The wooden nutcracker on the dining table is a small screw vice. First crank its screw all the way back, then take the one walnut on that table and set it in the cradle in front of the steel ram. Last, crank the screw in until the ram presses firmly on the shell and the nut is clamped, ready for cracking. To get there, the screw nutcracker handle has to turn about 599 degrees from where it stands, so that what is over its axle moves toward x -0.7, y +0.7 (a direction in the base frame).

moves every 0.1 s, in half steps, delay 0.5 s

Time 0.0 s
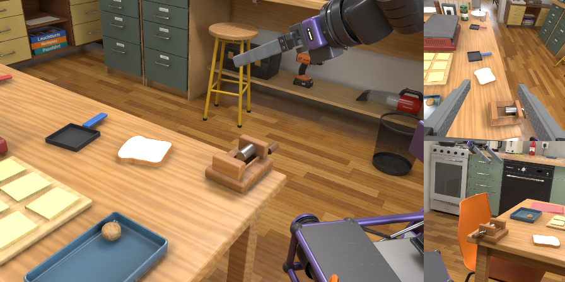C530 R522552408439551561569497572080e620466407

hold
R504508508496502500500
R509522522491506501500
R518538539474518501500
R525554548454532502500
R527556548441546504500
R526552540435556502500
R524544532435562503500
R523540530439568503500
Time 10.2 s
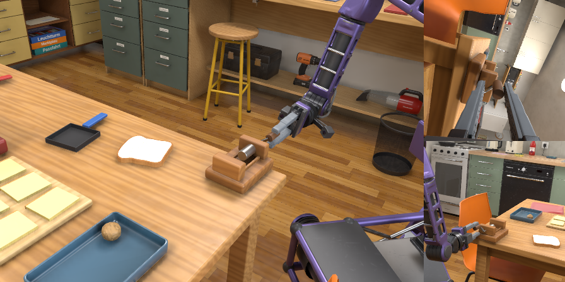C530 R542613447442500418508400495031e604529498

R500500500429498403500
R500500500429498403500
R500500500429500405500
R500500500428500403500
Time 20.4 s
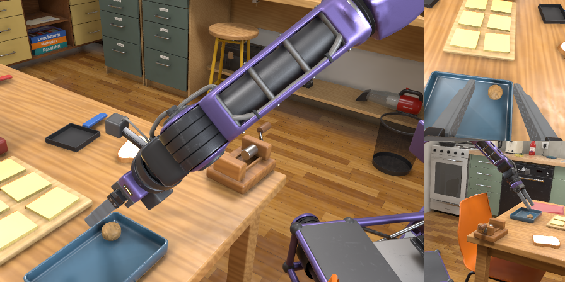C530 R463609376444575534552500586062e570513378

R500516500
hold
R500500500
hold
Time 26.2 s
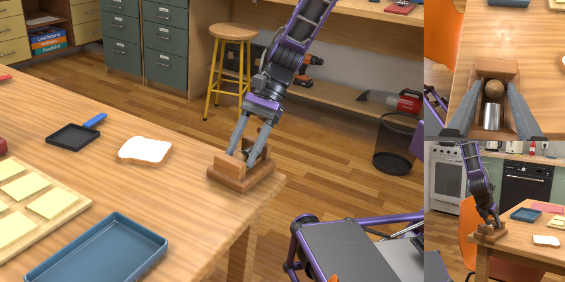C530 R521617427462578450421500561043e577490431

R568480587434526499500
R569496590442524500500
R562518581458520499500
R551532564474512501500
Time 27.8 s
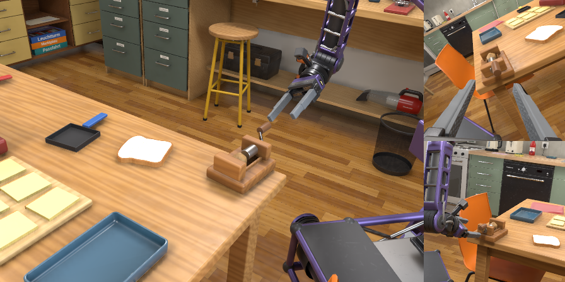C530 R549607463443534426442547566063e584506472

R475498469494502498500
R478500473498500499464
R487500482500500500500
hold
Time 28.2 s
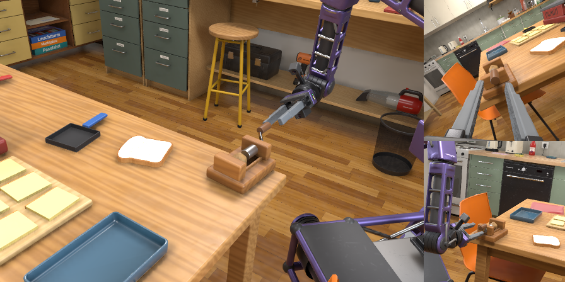C530 R542609458439506421435553554035e583521481

R500500500
hold
hold
hold
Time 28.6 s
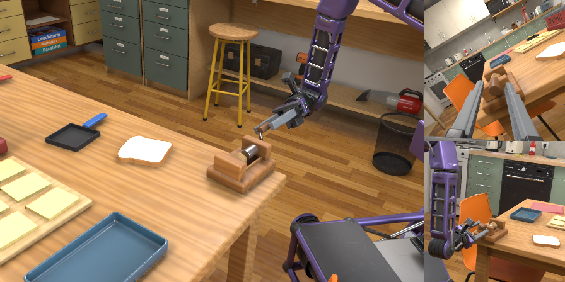C530 R537609451438500421435556551035e582524482

hold
R494504504482500478500
R490508509464500454500
R487514512448500434500
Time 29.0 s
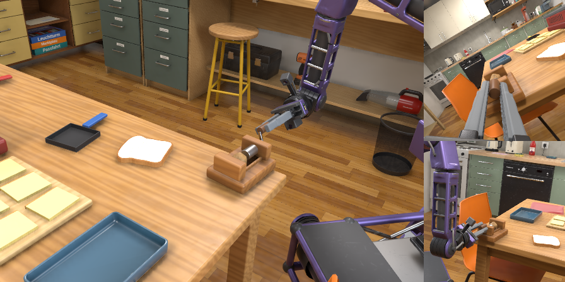C530 R536609451438500421435556551017e581524481

R485520511436500421500
R488524510430500412500
R491528507430500412500
R496530505430500412500
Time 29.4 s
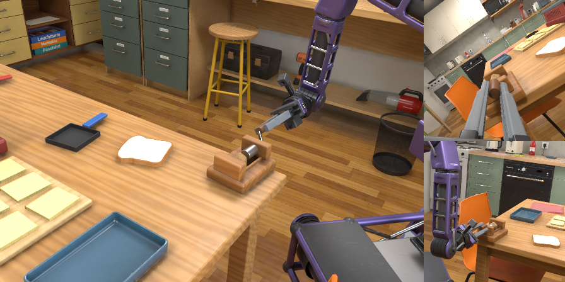C530 R536609451438500421442567546017e581524481

R500530500430500412500
R506530496431500410500
R509528493431500410500
R512526490431500410500e502518507
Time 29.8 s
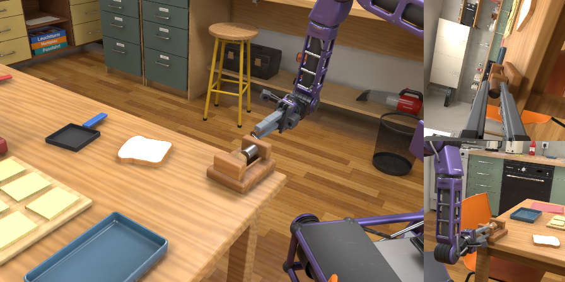C530 R533614453438500421494600504017e579528481

R516522487431500410500e508512512
R521516484430502412500e507508509
R522512482428502411500e498504499
R522506481429500410500
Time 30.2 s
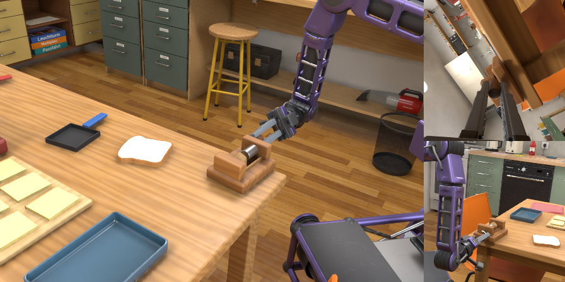C530 R533619453439500421554572458017e576534480

R522500481429500410500
R522494482429500410500e506488502
R521490484431500410500e512482507
R518484485431500410500e508480501
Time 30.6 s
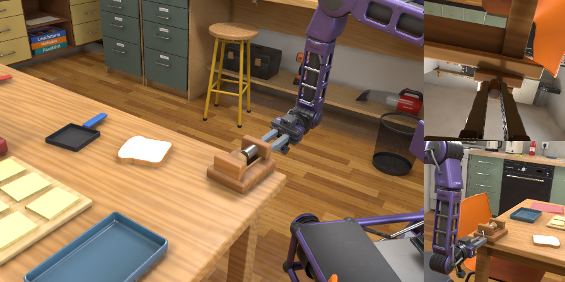C530 R537623450438500421579498438017e577537482

R515480489429500410500
R510476491429500410500
R506474496430500412500e511472500
R503476499438500421500e517474506
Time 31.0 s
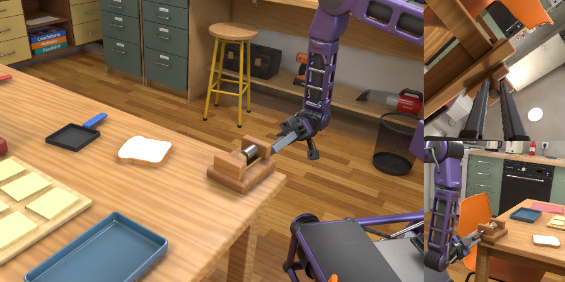C530 R542621446438499421551424461017e577536481

R499480502448500434500e510480502
R497486501462500452500e498486493
R497492501476500468514
R500496500487500482500
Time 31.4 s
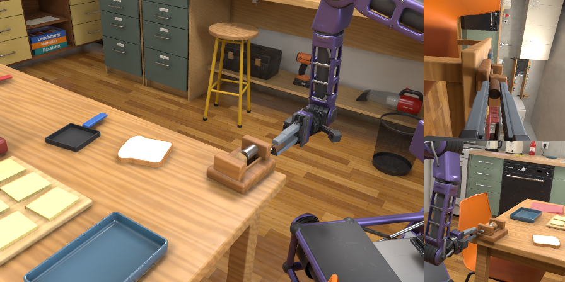C530 R544617445438500421490401508017e577531480

hold
hold
R500500500504500506500
R500500500524500532500
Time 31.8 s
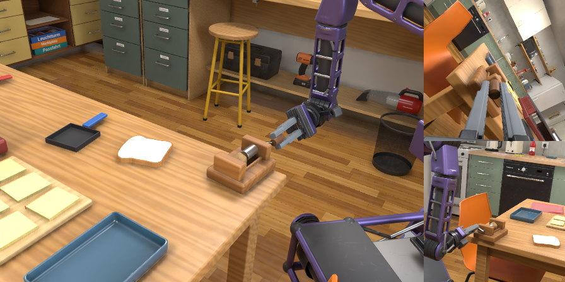C530 R544613445438500421451422539019e579527480

R499500502548500561500
R499500502563500577500
R500500500568500585500
R500500500570500588500
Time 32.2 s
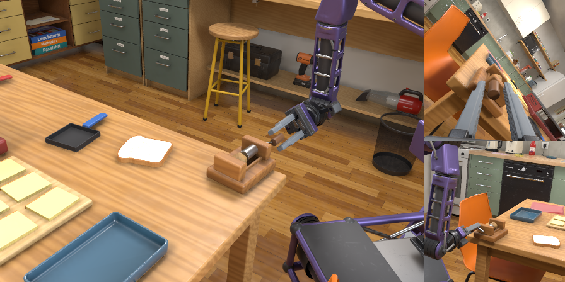C530 R544612445438500421447426542031e579526480

R500500500570500586500
R500500500572498587500
R500500500572498589500
R500500500572500589500
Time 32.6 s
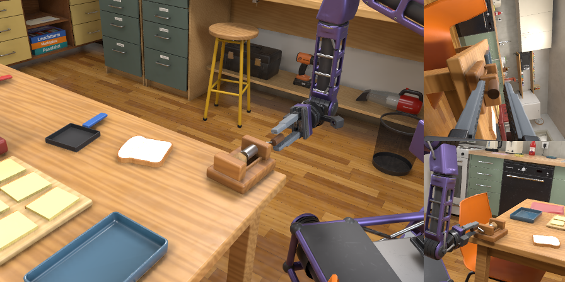C530 R544612445438500421488401510031e580526481

R500502500570500588500
R500500500570500588500
R500500500572500589500
R500500500572500589500
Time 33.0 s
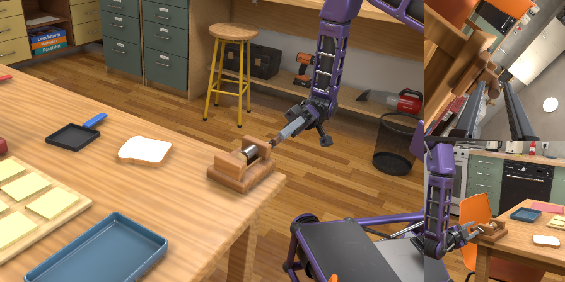C530 R544612445439500421549422462031e583525483

R500500500570500588500
R500500500570500586500
R500500500572500587500
R500500500572500589500
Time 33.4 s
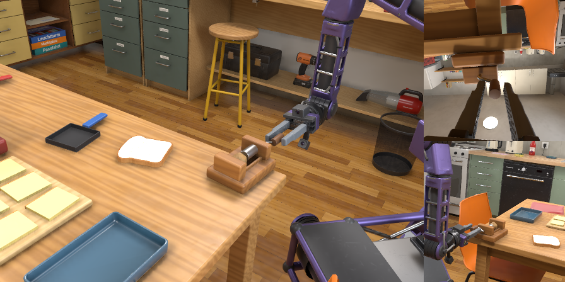C530 R543612445439500421579494439031e586525486

R500500500572500589500
R500500500572500589500
R500500500568498585500
R501502503561498576500
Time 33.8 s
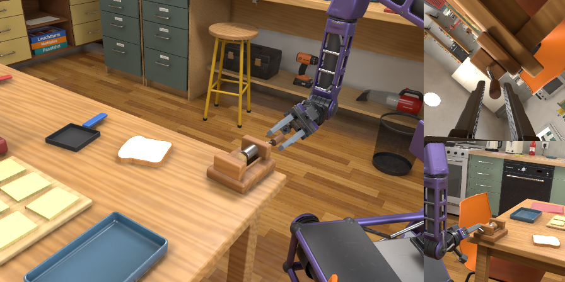C530 R543612445438500421557570456031e590525489

R500500500551500564500e524504515
R500500500530500539500
hold
R500500500502500501500
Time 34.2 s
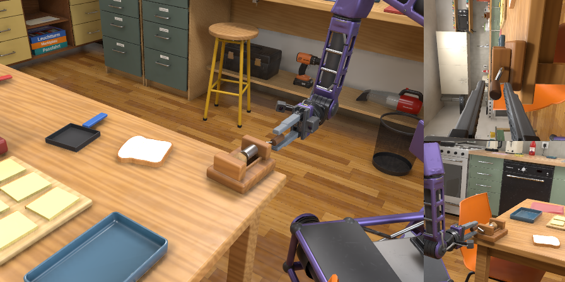C530 R543612445438500422497600502031e594525491

hold
R500500500500500500469
hold
hold
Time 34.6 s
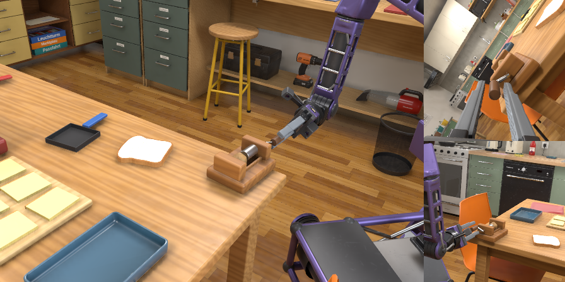C530 R544613445438500421461587531031e598526494

hold
R499498502497500497500
R497494503482500478500
R493488506465500457500
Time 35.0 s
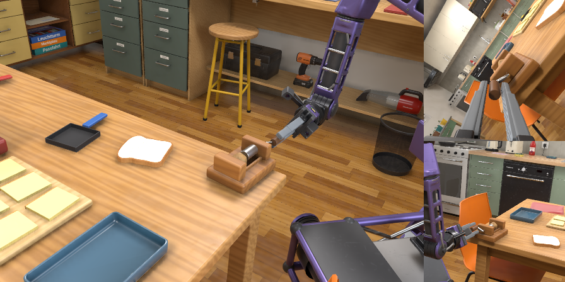C530 R544613445438500421461587531018e598526494

R488484510448500434500
R482484515436500419500
R478488518432502413500
R477494517430502412500
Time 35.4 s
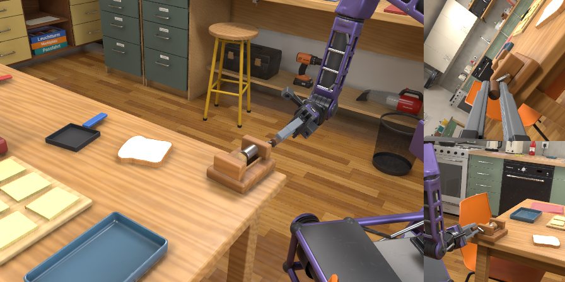C530 R543612445438500421463588529017e598526494

R476502519431502410500
R476508519429502410500
R478514518429502410500
R479520516430502412500
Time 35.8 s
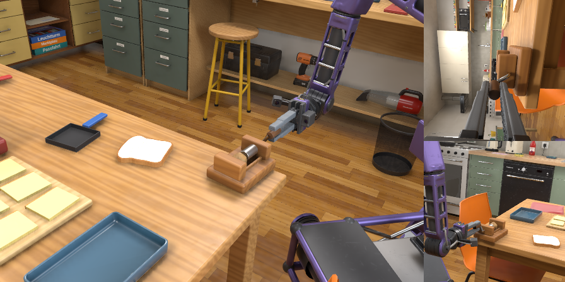C530 R541609447439500421513599490017e594523491

R485526511430502412500
R488530508429502410500
R494534504429500410500
R497534501430500412500
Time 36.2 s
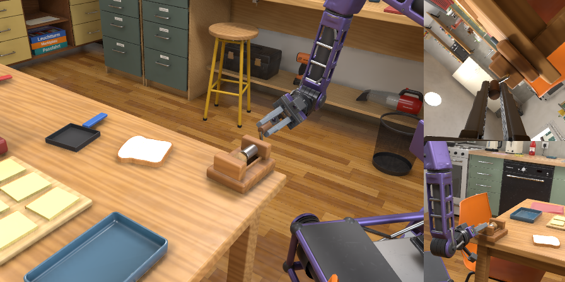C530 R536609451439500421567554448017e589523487

R503534497430500412500
R507532492429500410500
R513530488429500410500
R516526485430500412500
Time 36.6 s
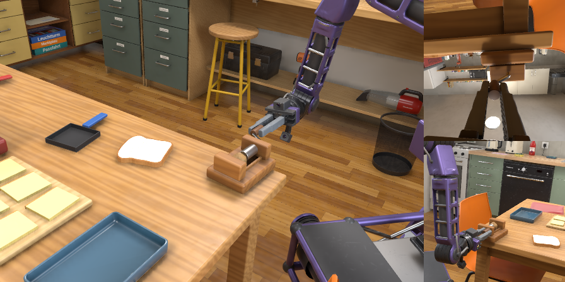C530 R533613454439500421576473441017e585528486

R520520482430500412500
R522516481428500411500
R523510479428500411500
R523504479430500412500
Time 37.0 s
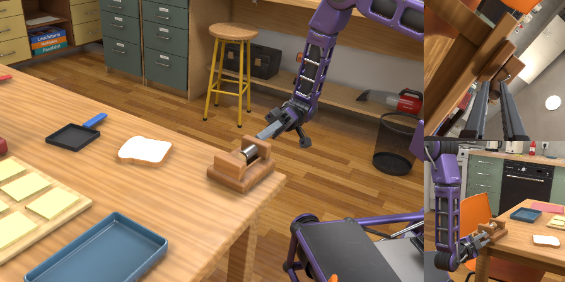C530 R533620453438500421535410473017e581534485

R522500481438500421500
R517496483447500435500
R513498488462500454500
R508498490473500469514
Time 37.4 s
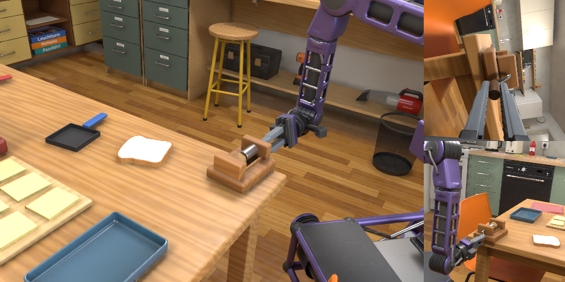C530 R537623450438500422471407523017e578537483

R505500493487498484500
R501502496496498494500
hold
R502500501504500506500
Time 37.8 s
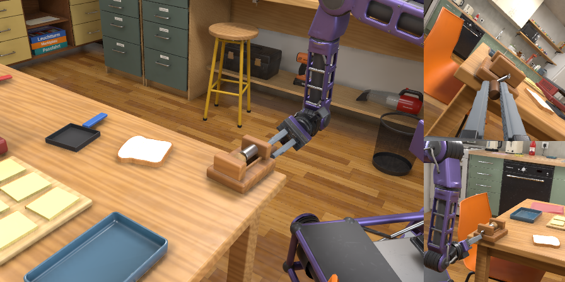C530 R541622447438500422432451554017e577536482

R502502501525500531500
R500502500546500560500
R500500500561500578500
R500500500568500585500
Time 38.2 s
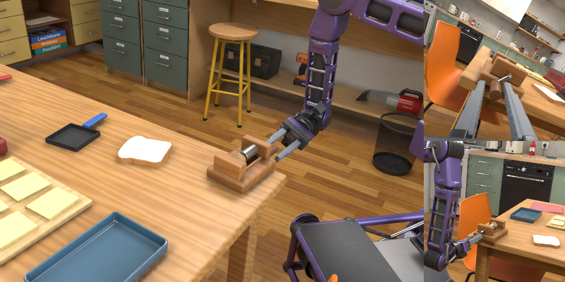C530 R542622446439500421427463557031e576536481

R501500498570500586500
R500500500570500586500
R500498500570500588500
R500500500572500589500e520496516
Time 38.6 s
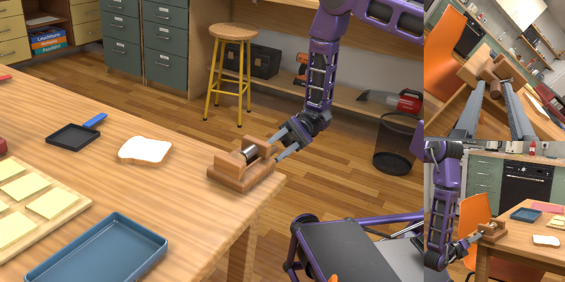C530 R542622446439499421443431545031e577536482

R500502500572500589500
R500500500570498586500
R500500500570500586500
R499498502572500589500
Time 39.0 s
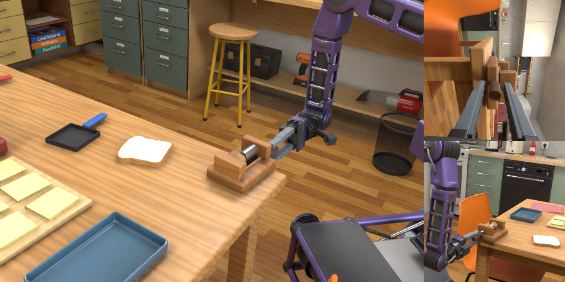C530 R542622446438500421500400500031e580535484

R500500500572500589500
R500500500570500586500
R500500500570500586500
R499500502570500588500
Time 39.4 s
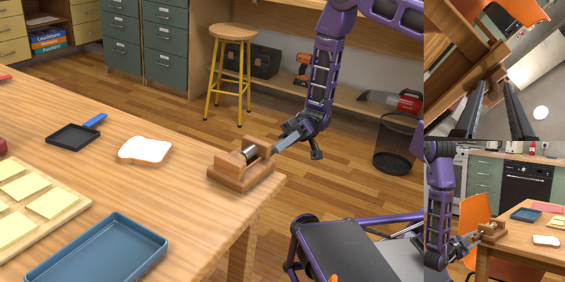C530 R542622446439500421558433454031e583535487

R500500500572498589500
R500500500572500587500
R500500500570500586500
R502500501570500588500e529506519
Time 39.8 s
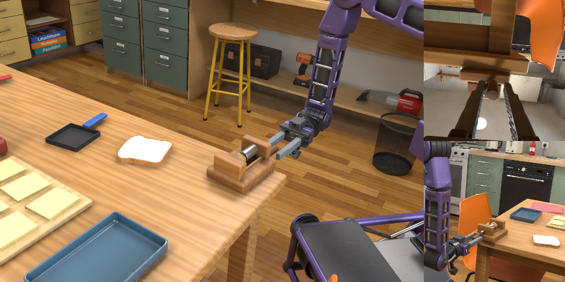C530 R542622446438500421578509438031e586535489

R500500500570498588500
R500500500568500585500
R500500500563500577500
R502500501552500562500
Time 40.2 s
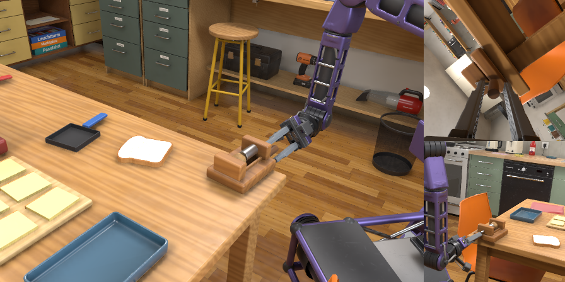C530 R542622446438500422547580463031e590534492

R500500500529500536500
R500500500510500514500
hold
hold
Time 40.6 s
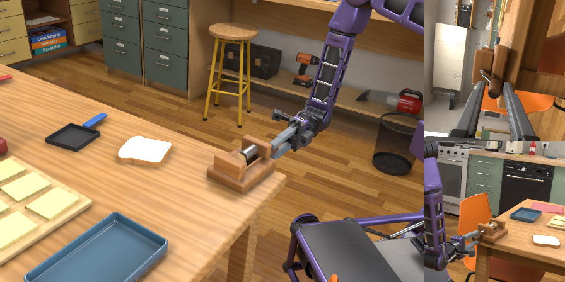C530 R542622446438500422487599510031e596535496

R500500500501500498469
hold
hold
hold
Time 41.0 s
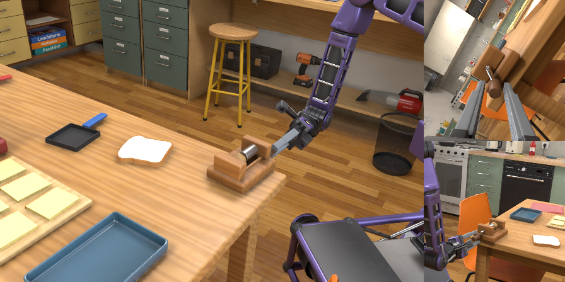C530 R542622446438500422464589528031e598536497

R500500500497500497500
R503496497482500478500
R507490494467500458500
R509484493449500436500
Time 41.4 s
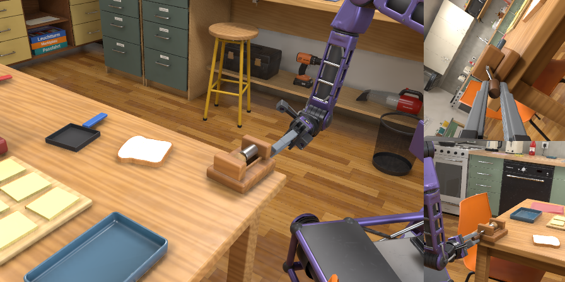C530 R542622446438500422465589528017e598535497

R509478493438500421500
R506474496432500415500
R501474498432500413500
R497474503432500413500
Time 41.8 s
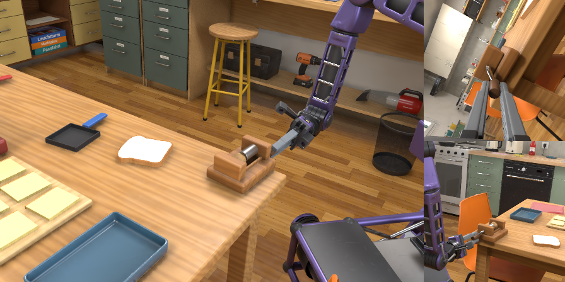C530 R543621446438500421475595520017e598535497

R492474505432500413500
R488476508430500412500
R483480511430502412500
R480486514430502412500
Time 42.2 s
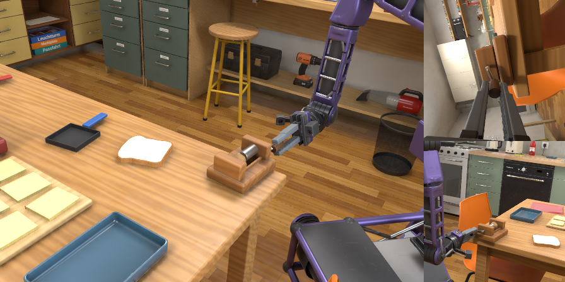C530 R544616444438499421531592475017e594530493

R477490515432500413500
R477496517432500413500
R476504519430500412500
R476510519430500412500
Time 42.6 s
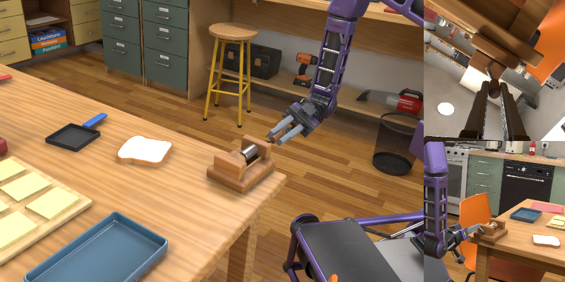C530 R543611446439499421574534442017e590524489

R477516517432500413500e486516497
R480522514432500413500
R483526511434500413500
R489528507441500423500
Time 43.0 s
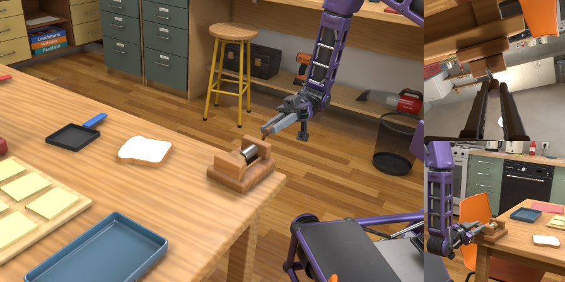C530 R539608449439499421571455446017e586522485

R494526504450500434500
R497522501464500453500
R501516498477500470500
R501512496489500485500
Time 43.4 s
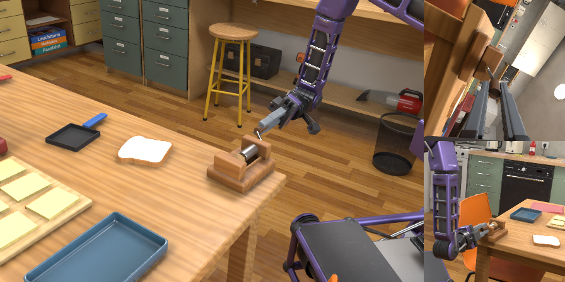C530 R534610453439499421522404484017e583525484

hold
hold
R501508496495500492500
R501510496487500482500
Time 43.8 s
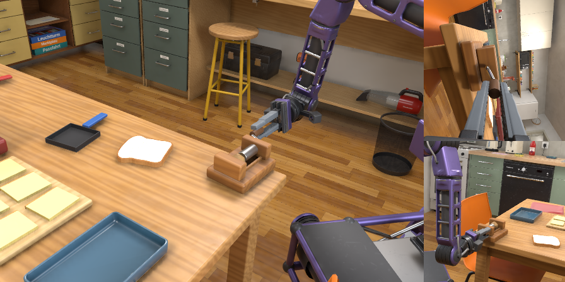C530 R532614454438500421480403516017e580529483

R501512496486498480500
R501510496485498482500
R501510496487498484500
R501508496490500488500
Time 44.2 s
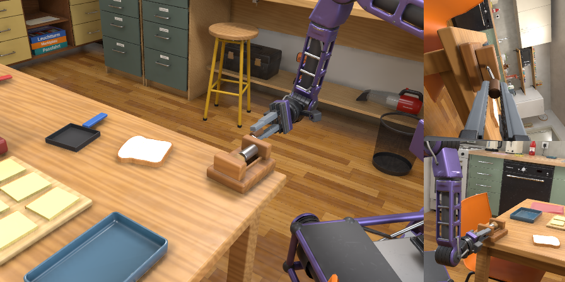C530 R532614454438499421475405520017e580530483

R501506496495500492500
hold
hold
R501506496498500495500
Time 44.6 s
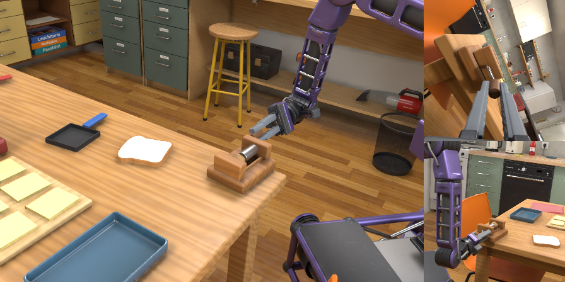C530 R532616454438499421462413531017e580531483

R501508496492500488500
R501508496489498485500
R501508496490498486500
R501508496492500488500
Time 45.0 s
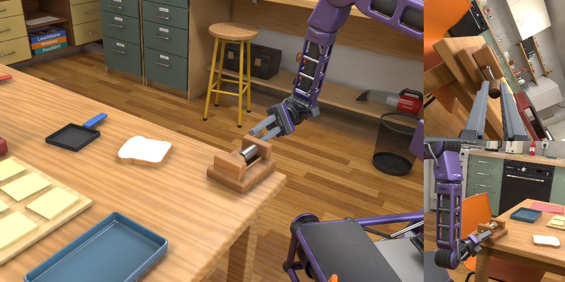C530 R532616454438499421457416534017e579532483

R501506496493500491500
hold
hold
hold
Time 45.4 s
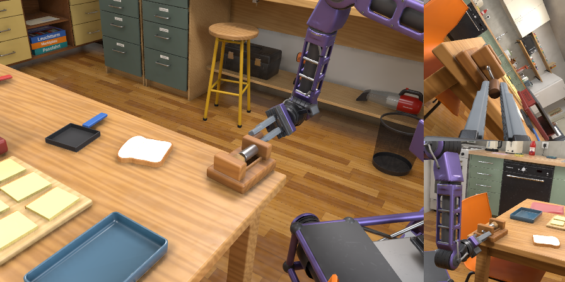C530 R532617454438499421450423540017e579533483

R501506496496500492500
R501508496490500486500
R501508496489500485500
R501508496490500486500
R501506496492500488500
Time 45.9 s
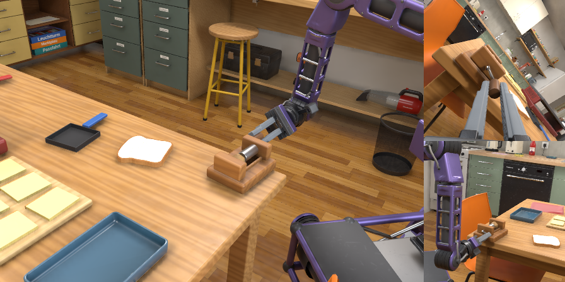C530 R533618454438499421446428543017e579533482

R501506496493500489500
hold
R501504496499498497500
hold
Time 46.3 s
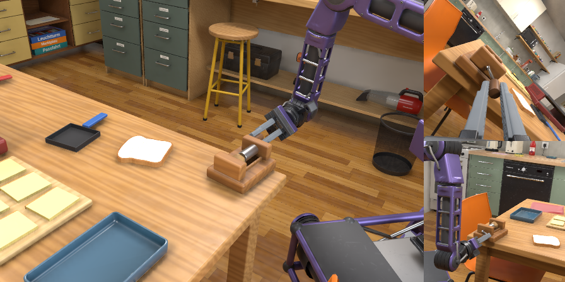C530 R533619454438499422441435547017e578534482

hold
R501506496496498494500
R501506496493498491500
R504508495493500489500
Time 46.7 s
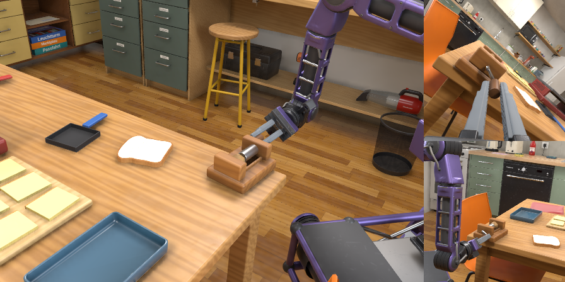C530 R533619453438500422437442551017e578534482

R504508495495500492500
R504508495496498494500
hold
hold
R500500500500500500500
